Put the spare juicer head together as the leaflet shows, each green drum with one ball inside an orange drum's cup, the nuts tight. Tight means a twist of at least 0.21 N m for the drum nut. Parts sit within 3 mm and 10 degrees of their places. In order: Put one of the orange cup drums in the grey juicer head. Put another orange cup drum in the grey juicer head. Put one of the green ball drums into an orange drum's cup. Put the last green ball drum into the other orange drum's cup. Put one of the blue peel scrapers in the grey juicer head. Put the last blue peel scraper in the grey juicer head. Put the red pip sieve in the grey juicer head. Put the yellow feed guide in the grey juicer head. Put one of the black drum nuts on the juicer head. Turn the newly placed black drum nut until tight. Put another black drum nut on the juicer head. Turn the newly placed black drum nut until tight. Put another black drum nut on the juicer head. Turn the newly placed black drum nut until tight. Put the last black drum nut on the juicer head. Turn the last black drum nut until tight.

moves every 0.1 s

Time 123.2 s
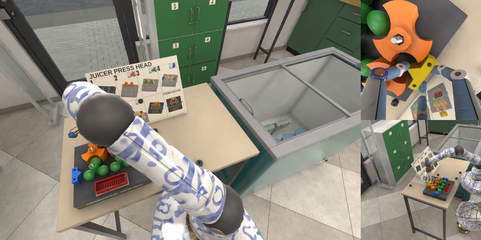C551 R416655350500600496465504593045t500465647i521518645m478518645e466558298 E479551

R500498500t500498500i502501500m498501500
R500497500t500498500i503501500m497501500
R500496500t500497500i503501500m497501500
R500490500t500499500
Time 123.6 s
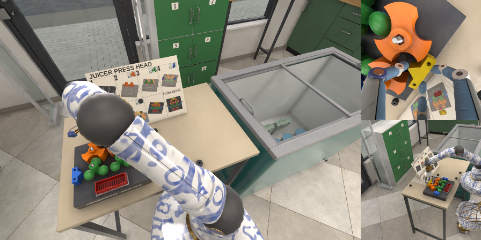C551 R416654350500600496465504593050t500463647i524519645m476519645e467557298 E479551

R501483500i505501501m496501501
R502477500500499500500i506500501m495500501
R504475501500497500500t500504500i502497502m498497502
R510477503500492500500t500506499i499496501m501496501
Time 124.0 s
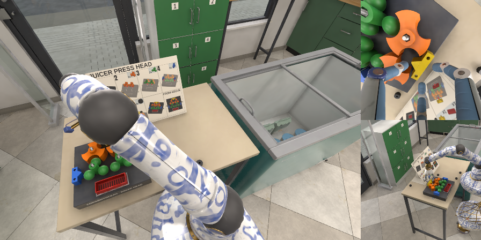C551 R417645350500600496463503593055t500462647i529519646m471519646e470554297 E479551

R517480506500485500500t500506500
R528487511501475501500t500506500i496497500m503497500
R538496515501466501500t500501500i499499500m501499500
R549506518501458501500t500505498i493496498m507496498
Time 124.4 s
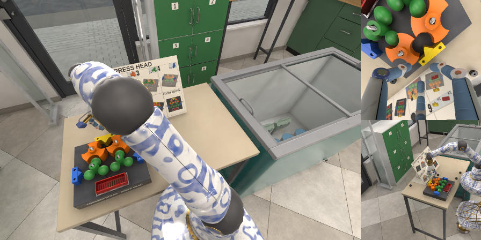C551 R428640355499600497434501575045t500469647i526515646m474515646e478548299 E479551

R555515521501452500500t500502500i499499500m501499500e525488512
R558522522501449500500t500505499i495497499m505497499e523492515
R557527521501449500500t500509497i490494496m510494496e522495518
R552529519501454500500t500499501i502501501m498501501e520499519
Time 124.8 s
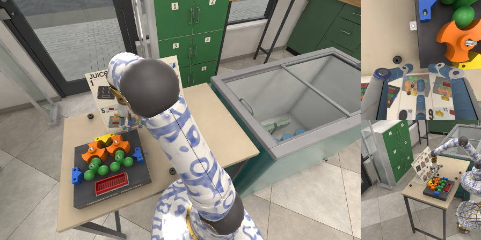C551 R451649363499600499401500514033t500474645i521512645m479512645e489544305 E479551

R544529517501461500500t500497501
R533528512500470500500
R523524508500479500500
R513516505501488499500
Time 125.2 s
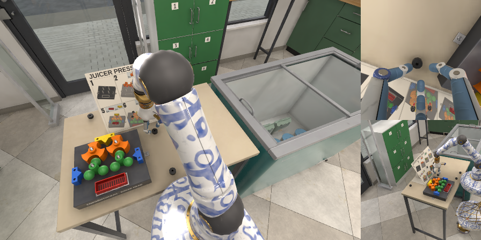C551 R466660369499600499405499469041t500472646i525514647m476514647e494546312 E479551

R506509502501495499500
R502504500
R500501500500500500500
hold
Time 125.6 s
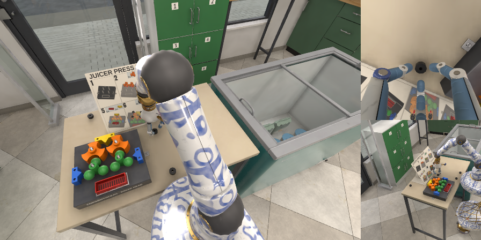C551 R467662369500600500407500464041t500472646i525514647m475514647e494546314 E479551

hold
R500500500
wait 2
R500502500
R501505499
R501509499
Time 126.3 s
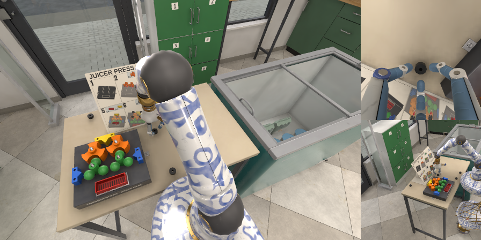C551 R467664369500600500407500465041t500472646i525514647m475514647e494547314 E479551

R500511500t500502500i497499500m503499500
R500511500t500508500i493496500m508496500
R500510500t500507500i494497500m506497500
R500507499t500506498i492495497m508495497
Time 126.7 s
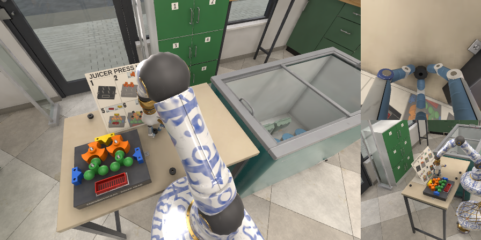C551 R467668369500600499406500465029t500478646i520512647m481511647e492549316 E479551

R500504500t500501500i498499500m502499500
Rt500502500m501499500
Rt500507498i491495496m509495496
Rt500515493i481489489m519489489
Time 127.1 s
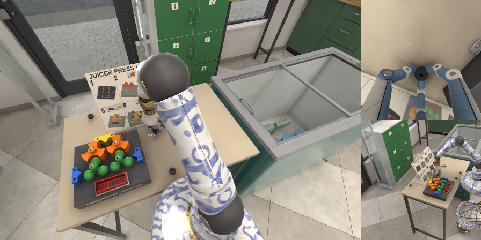C551 R467669369500600500406500465025t500480646i518510646m483510646e492549317 E479551

Rt500520490i474485483m526485483
R500500500m525486484
Rm524488485
hold
Rt500512494i482489490m518492491
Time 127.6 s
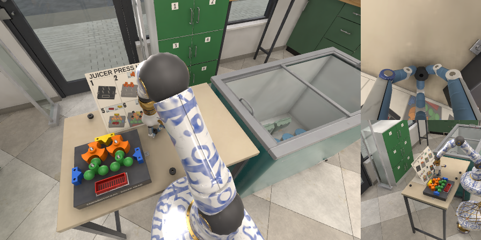C551 R467669369500600500406500465022t500481645i517510645m484508645e492549317 E479551

Ri483489490m517493491
hold
R500498500
R499492499500498500500
